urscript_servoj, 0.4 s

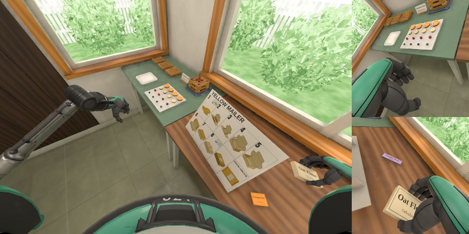R joints -45 23 56 117 69 -66 -8, 222 -513 938, 4 27 -96, 94 -34 -6, 57, tips 15 8 124, 21 80 125, 4 81 125, -13 81 122, -28 90 109. L joints 15 53 -19 121 41 -73 29, 458 248 1009, 0 -1 -100, -99 14 0, 42, tips 15 -18 124, 21 -75 125, 4 -75 126, -12 -75 121, -28 -78 110. Torso joints 374. Base. Head 0 48. Camera 88 -1 1429, 65 0 -76, 0 -100 0
servoj([-0.7938, 0.4072, 0.9702, 2.0391, 1.2017, -1.1458, -0.1313]) # right
rq_move(103) # right
set_thumb([0.015, 0.008, 0.124]) # right
set_index([0.021, 0.080, 0.125]) # right
set_middle([0.004, 0.081, 0.125]) # right
set_ring([-0.013, 0.081, 0.122]) # right
set_little([-0.028, 0.090, 0.109]) # right
servoj([0.2602, 0.9333, -0.3238, 2.1110, 0.7120, -1.2808, 0.5075]) # left
rq_move(144) # left
set_thumb([0.015, -0.018, 0.124]) # left
set_index([0.021, -0.075, 0.125]) # left
set_middle([0.004, -0.075, 0.126]) # left
set_ring([-0.012, -0.075, 0.121]) # left
set_little([-0.028, -0.078, 0.110]) # left
set_torso([0.374])
set_base([0.000, 0.000, 0.0000])
set_head([-0.0014, 0.8385])

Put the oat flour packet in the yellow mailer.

servoj([-0.8552, 0.2805, 1.2421, 2.0793, 1.6956, -1.5266, -0.6608]) # right
rq_move(142) # right
set_thumb([0.015, 0.019, 0.124]) # right
set_index([0.021, 0.074, 0.124]) # right
set_middle([0.004, 0.076, 0.124]) # right
set_ring([-0.012, 0.079, 0.121]) # right
servoj([0.2595, 0.9330, -0.3247, 2.1106, 0.7103, -1.2800, 0.5077]) # left
rq_move(143) # left
set_ring([-0.012, -0.076, 0.121]) # left
set_base([0.000, 0.000, 0.0001])
set_head([-0.0028, 0.8388])
